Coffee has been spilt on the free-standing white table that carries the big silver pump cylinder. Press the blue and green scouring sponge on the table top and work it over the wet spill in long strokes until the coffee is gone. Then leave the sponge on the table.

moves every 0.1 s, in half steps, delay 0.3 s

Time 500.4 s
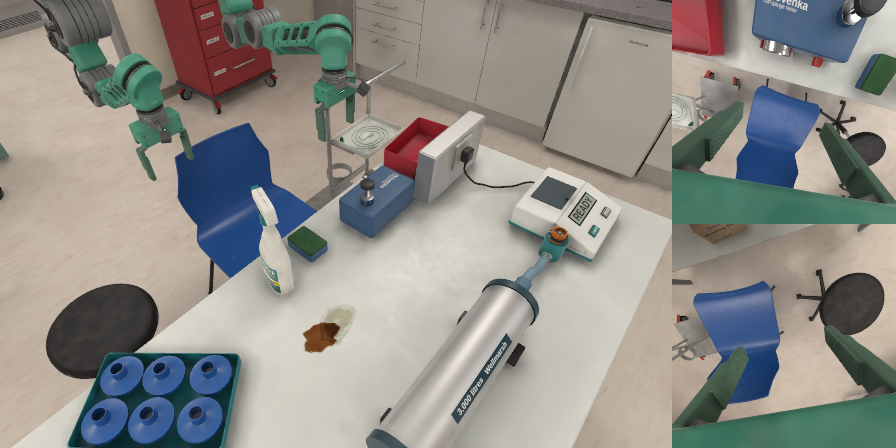C544 R389667483500600500433500426104e330640548 L498659509500600500433500426104e446617585

hold
B501501503
B505503512
B510505525
B515508539
B519511551
B523514561
B526516568
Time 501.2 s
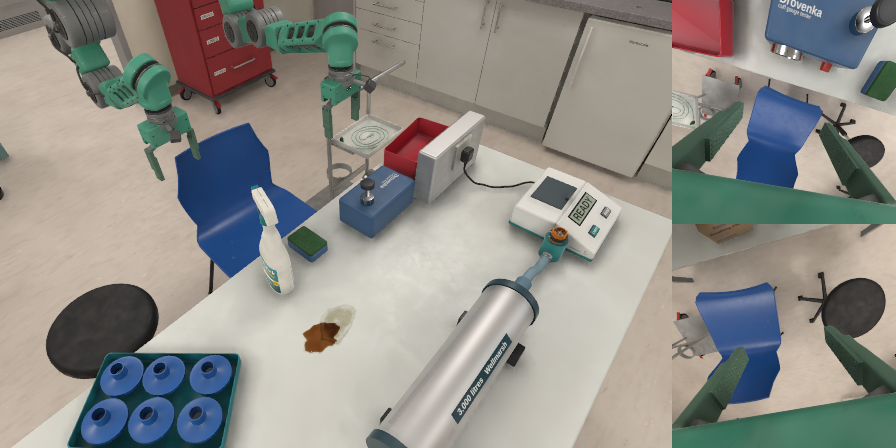C544 R396667483500600500436500423104e334640546 L504659514500600500436500423104e448617587

B528518574
B529519579
B529519581
B530519581
B529518579
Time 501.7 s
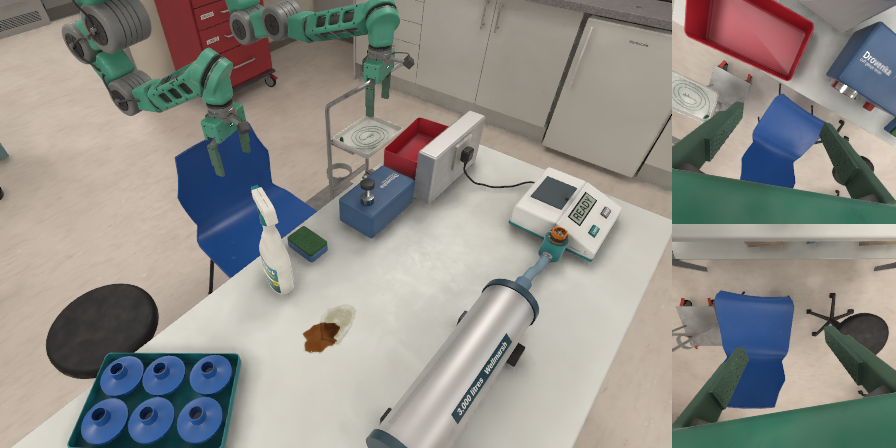C544 R434667488500600500456500410104e357640536 L532659543500600500456500410104e460617600

B528517574
B525516567
B522514558
B517511548
B511509536
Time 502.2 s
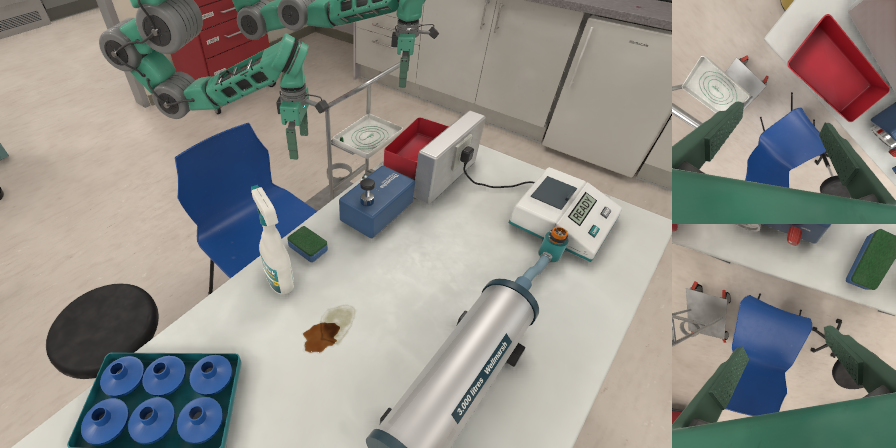C544 R476667506500600500483500402104e388640530 L555659586500600500483500401104e469617621

B506507524
B502504511
hold
hold
hold
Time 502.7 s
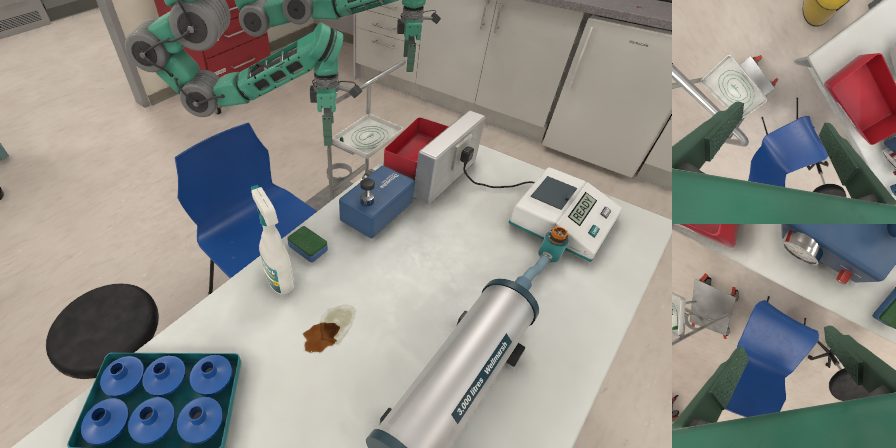C544 R493667520500600500497500400104e406640531 L560659610500600500497500400104e472617634

hold
R493512483500506504484
R487528460500512509500
R479544431502520514500
R474554413503524517500
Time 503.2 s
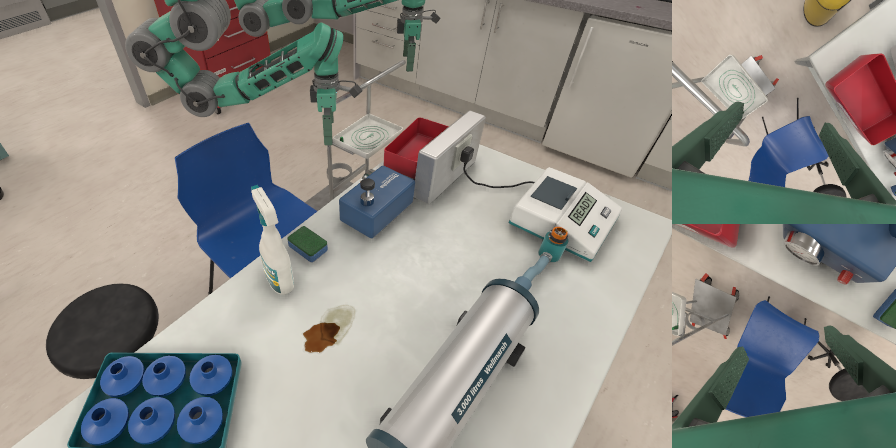C544 R493667519500600500496500400104e406640531 L560659609500600500497500400104e471617634

R471556402504528520500
R472554399504528520500
R475548398504530520500
R479544395504530520500
R481542394505530521500
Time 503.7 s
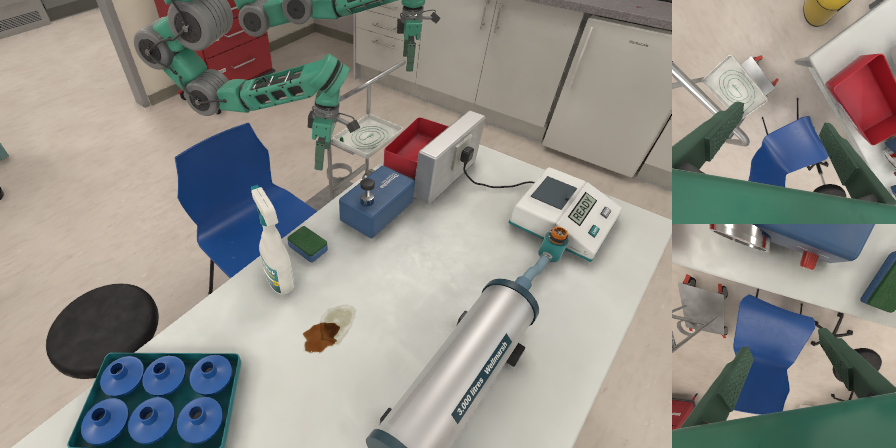C544 R487679500486599504477501403088e410640533 L560659609500600500497500400104e471617634

R485540392508530520500
R487534393509530518500
R486526394509530518500
R489520402509528518500
R491516406508528515500
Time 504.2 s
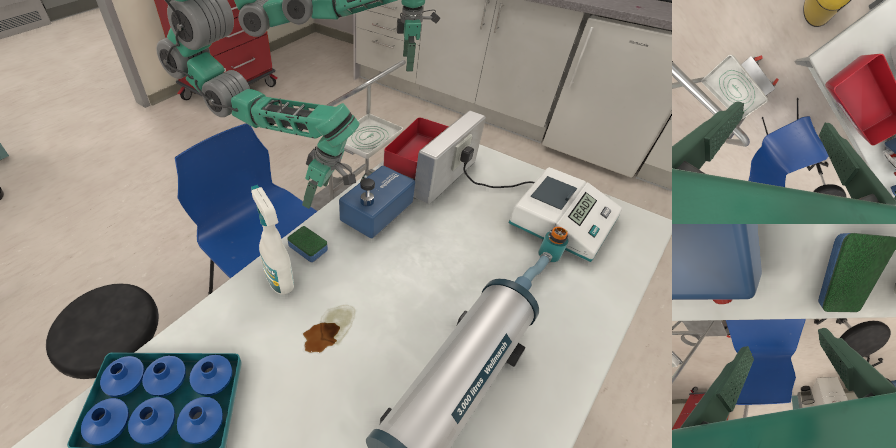C544 R482690474472595516453501412088e424637525 L560659609500600500497500400104e471617634

R496514415507524513500
R498510428506520510500
R499506453505512507500
R500502478
hold
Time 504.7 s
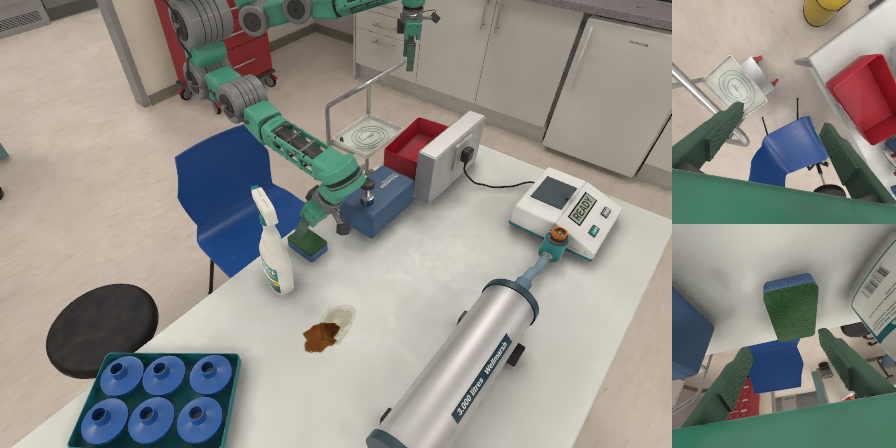C544 R479695451465588532433501425088e439631505 L560659609500600500497500400104e471617634

R502500501498500499500
hold
R500502500
R496514504
R494528508
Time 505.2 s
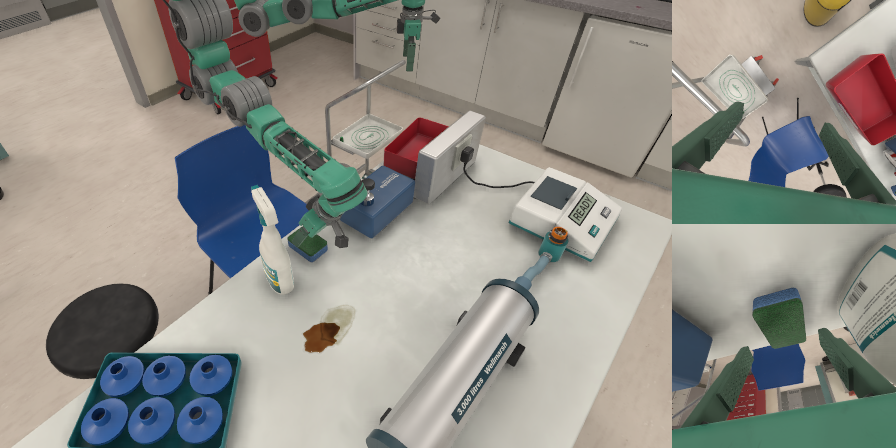C544 R479695447464587535430500428088e443629498 L560659609500600500497500400104e471617634

R490540511
R488546510500500500460e493526510
R488544510500500500460
R491536509500500500460
R496522504
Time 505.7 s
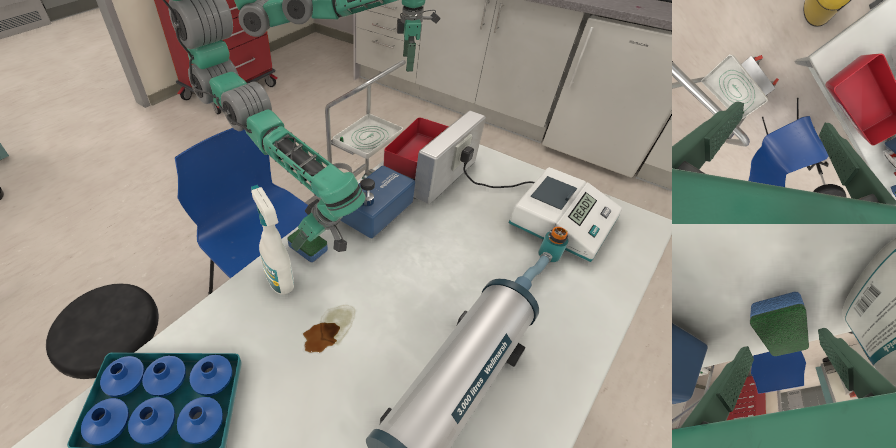C544 R478701448464587535431500428088e442633499 L560659609500600500497500400104e471617634

hold
R500500500500500500460
R500498500500500500466
hold
hold
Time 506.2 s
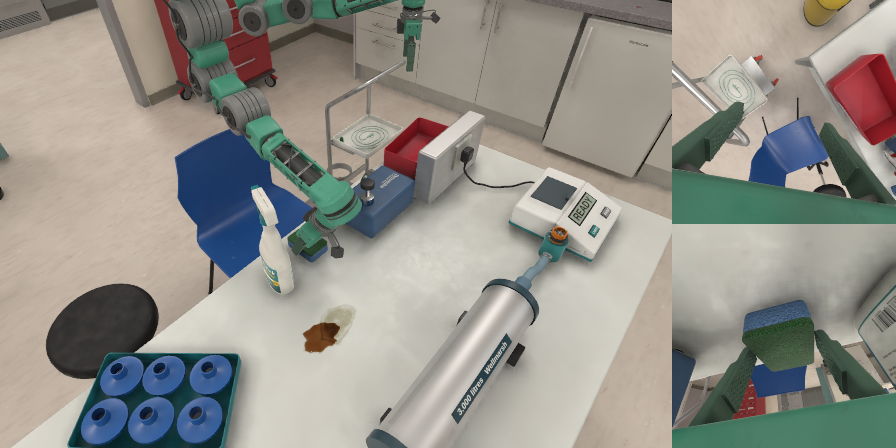C544 R476708450464587535431500428074e441637501 L560659609500600500497500400104e471617634

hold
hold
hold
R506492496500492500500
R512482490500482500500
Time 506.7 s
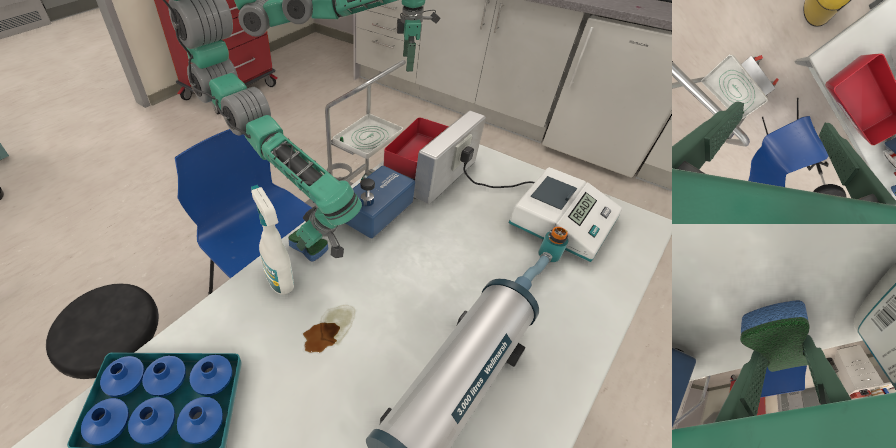C544 R476707450464587535431500428045e441637501 L560659609500600500497500400104e471617634

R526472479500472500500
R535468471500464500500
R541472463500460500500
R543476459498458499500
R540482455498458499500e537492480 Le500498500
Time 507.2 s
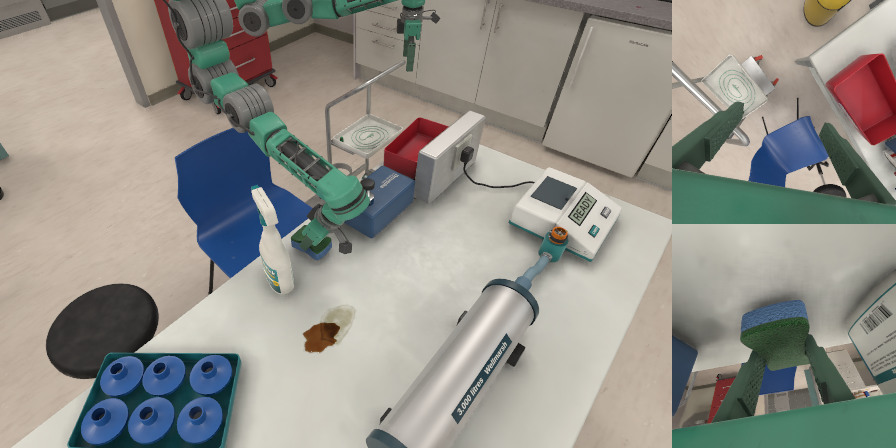C544 R479704447460587530441500419050e443635500 L560659609500600500497500400104e471617634

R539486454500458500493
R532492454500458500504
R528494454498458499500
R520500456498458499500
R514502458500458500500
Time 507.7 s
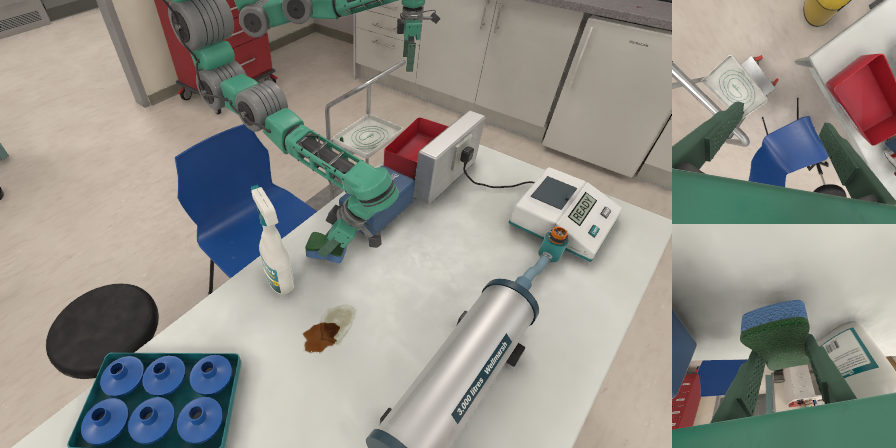C544 R489699437452586514473501404050e453630495 L560659609500600500497500400104e471617634

R512504459500460500500
R506508461498460499500
R497516465498458499500
R493522470500458500500
R491528478500466500500
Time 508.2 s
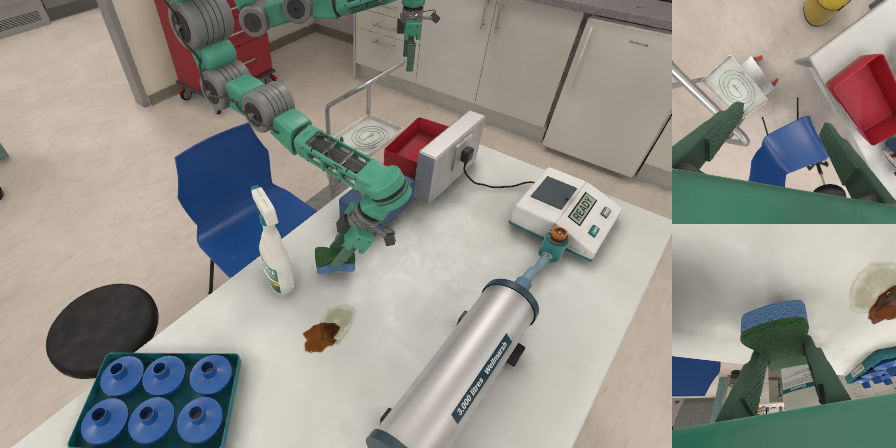C544 R494699426450587496509500400045e457630493 L560659609500600500497500400104e471616634

R494530486500476500500
R496536494500486500500
R499536497500492500500
R501524498
Re496514504
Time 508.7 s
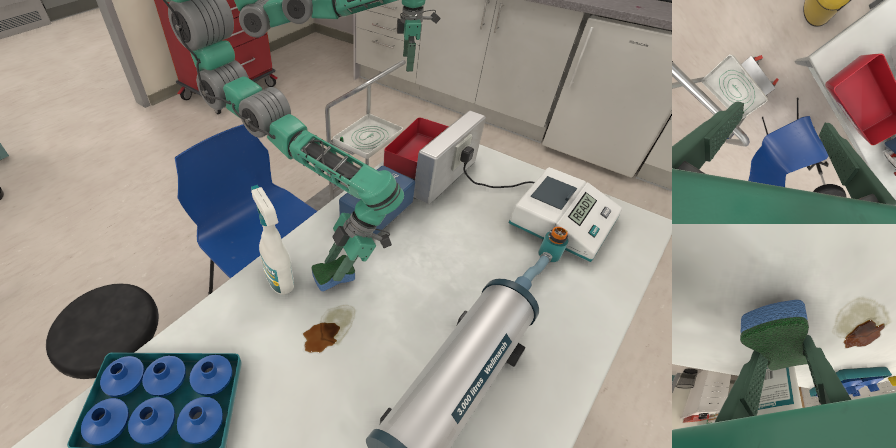C544 R492705420453587482537500407045e454635496 L560659609500600500497500400104e471616634

hold
hold
hold
R495504479500494500500
R489504454500488500500
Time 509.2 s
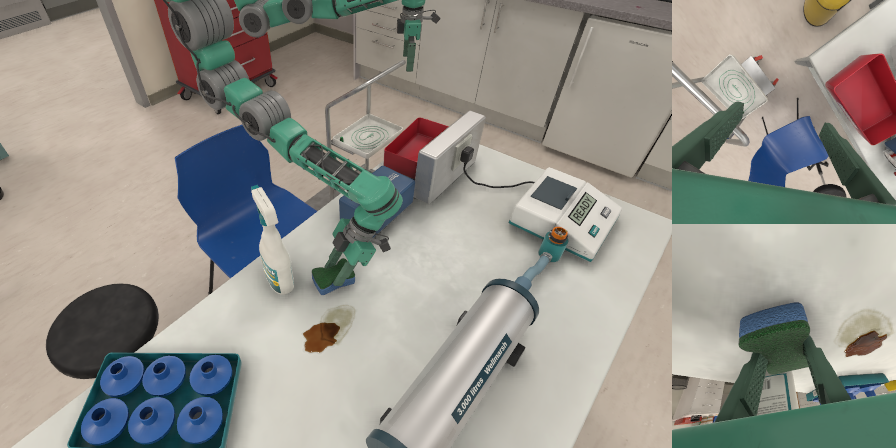C544 R492709419454587481539500408045e454638496 L560659609500600500497500400104e471616634

R482502419500480500500
R478502397498476499500
R474502382498472499500
R474502382498470499500
R476502383498470499500
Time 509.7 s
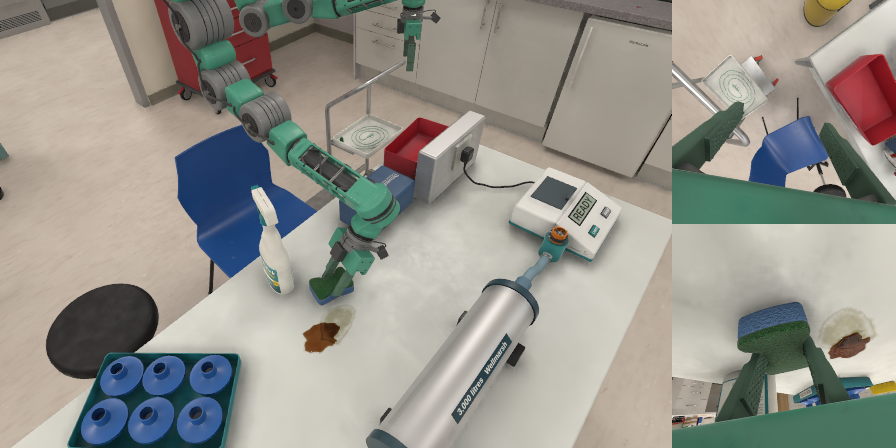C544 R490709409456587477548501412045e454637492 L560659609500600500497500400104e471616634

R478502388498472499500
R482502406499476497500
R486502435499482497500
R496504485500496500500
R506504532500508500500e498522521
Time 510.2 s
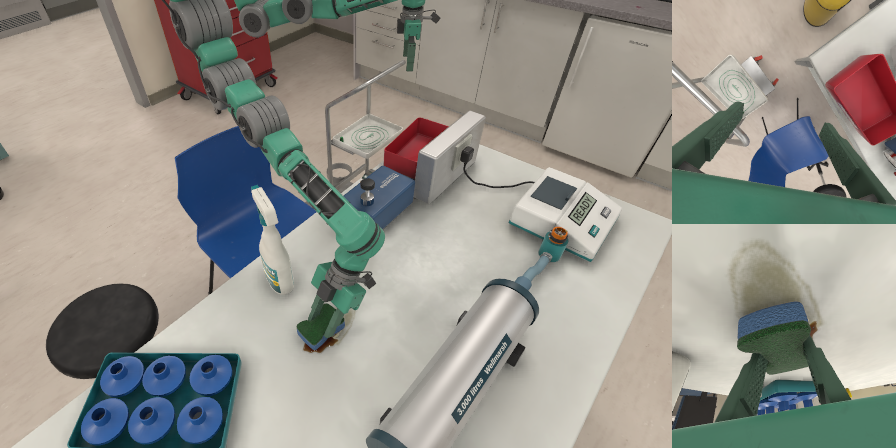C544 R485709381463587467567500426045e455631478 L560659609500600500497500400104e471616634

R518504576500518500500e498544548
R522506607500526500500
R526506623502530501500
R527504625502532501500
R528504623502532501500
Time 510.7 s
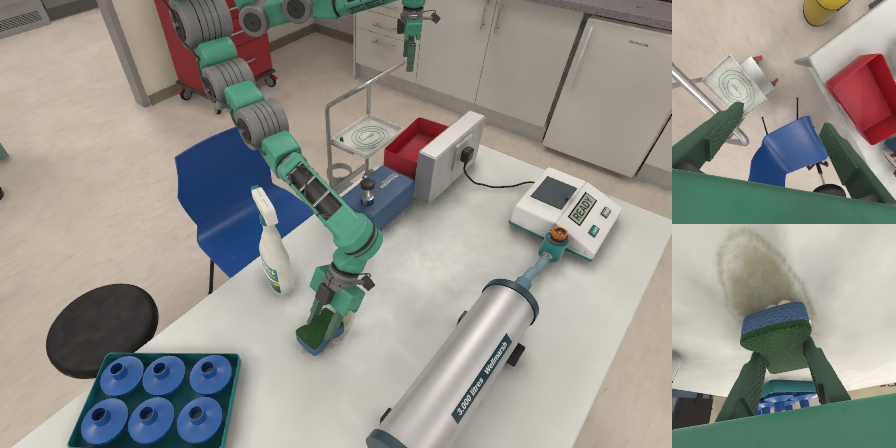C544 R486708383463587467566499425045e455633478 L560659609500600500497500400104e471616634

R527504621502530501500
R521504600502526501500
R514504574502518501500
R504504522503506499500
R494504477503494499500
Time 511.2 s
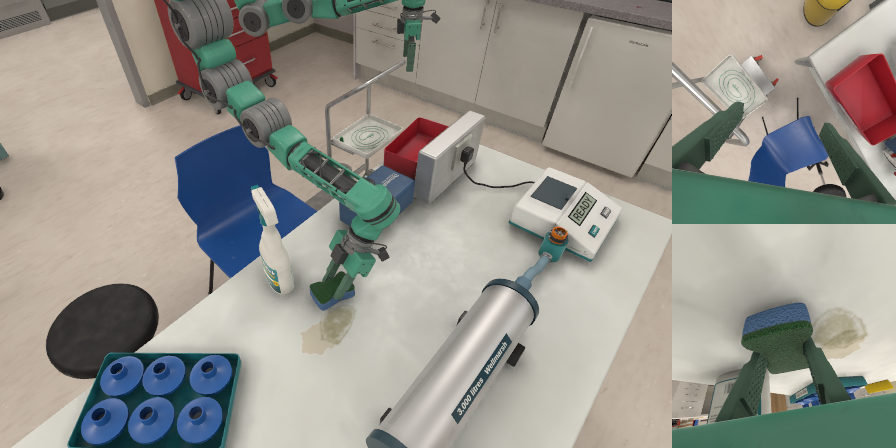C544 R492709412456587476545499411045e454641492 L560659609500600500497500400104e471616634

R486502430503484499500
R479502400500476500500
R476500383498472499500e504472448
R476502383498470499500
R478502384498470499500
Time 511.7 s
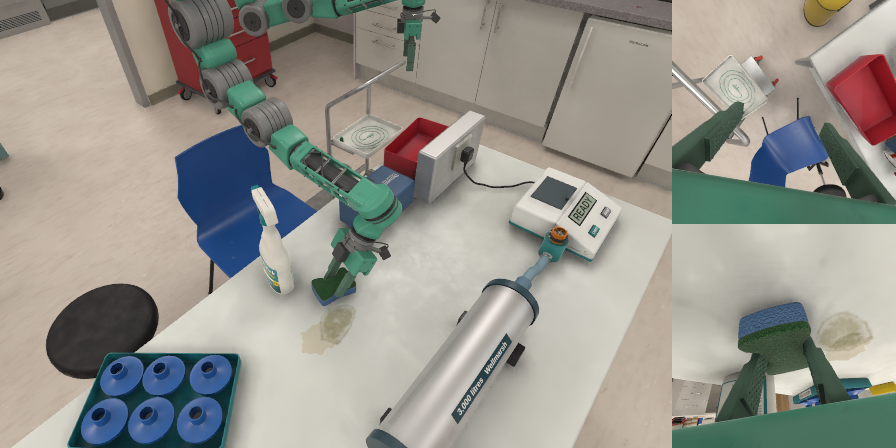C544 R492709409456587477547501412045e455641492 L560659610500600500497500400104e471616634

R478502388498470499500
R480500405498476499500
R486502435498484499500
R498502486498496499500
R506504532498506499500
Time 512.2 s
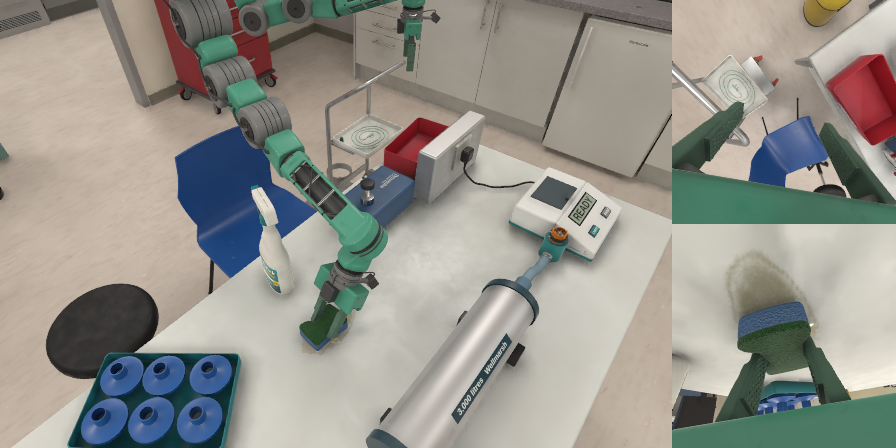C544 R486709380463587467568501426045e456632477 L560659609500600500497500400104e471616634

R512504578500518500500
R518506607502526501500
R520504624502530501500
R521504627502530501500
R519504626502532501500
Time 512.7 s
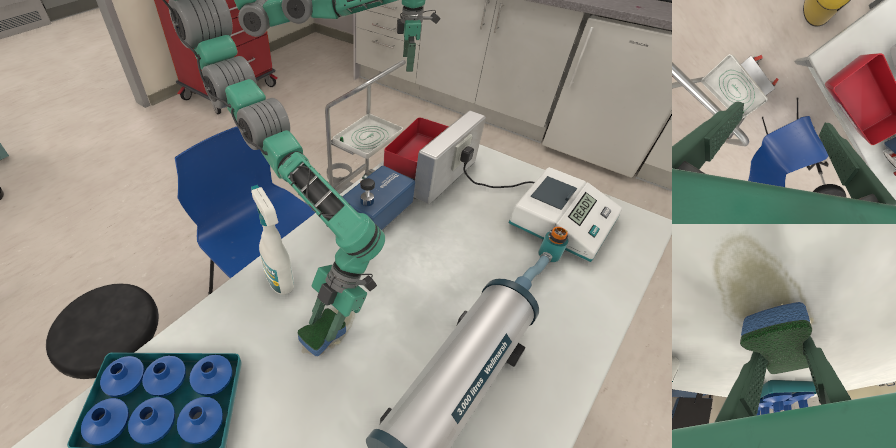C544 R486708383463587467565499424045e455632477 L560659609500600500497500400104e471616634

R519504622502532501500
R518504603502526501500
R512504578503518499500
R506504546503512499500
hold
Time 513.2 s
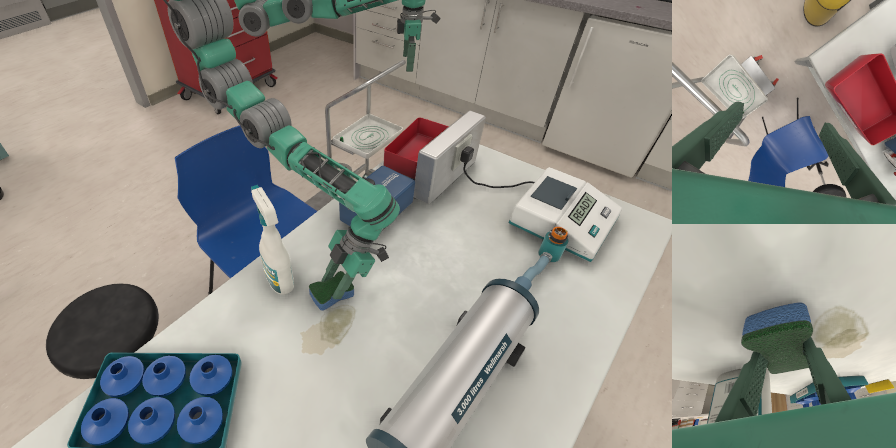C544 R492709412456587477545499411045e454641492 L560659609500600500497500400104e471616634

hold
hold
hold
R501498507502500501521
R501494507502500501533
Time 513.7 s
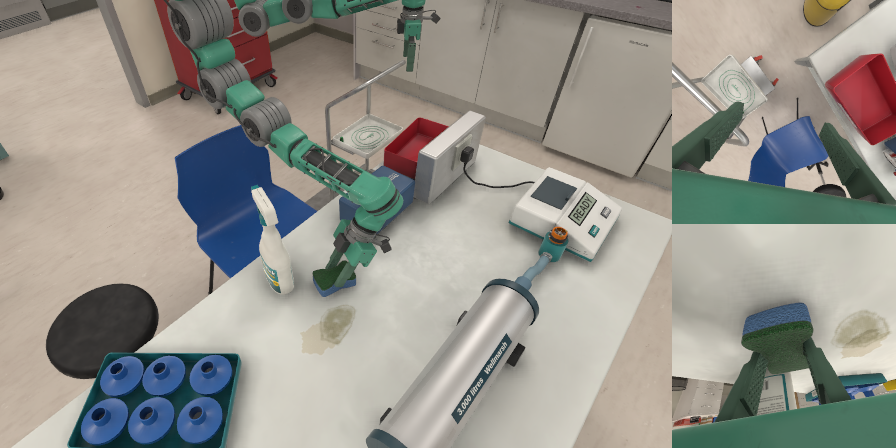C544 R493709418454587480539499408045e453643496 L560659609500600500497500400104e471616634

R501494507
hold
hold
hold
hold
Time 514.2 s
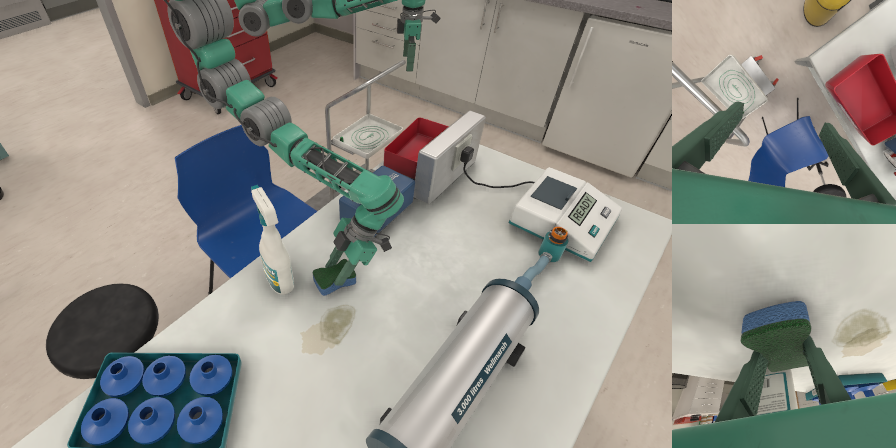C544 R493708419454587480539500408046e454642496 L560659609500600500497500400104e471616634

hold
hold
R500498500
R500486500
R500468500
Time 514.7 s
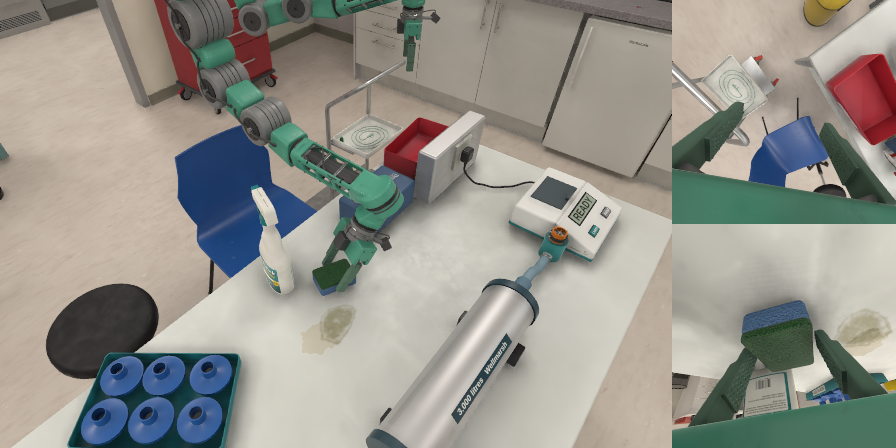C544 R493708419454587481539500408078e454642496 L560659609500600500497500400104e471616634

R501442498
R499424497
R500414496
R498416495
R497432496
